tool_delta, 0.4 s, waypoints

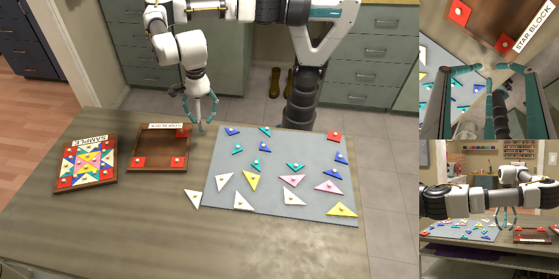R -75 691 712, 0 100 0, 1 0 100, 38, tips 0 -26 199, 22 13 199, -21 13 199. Base. Camera 758, -5 73 68, 100 7 0

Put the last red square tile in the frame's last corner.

R330488499500500500501t500500500i500500500m500500500 B500500500
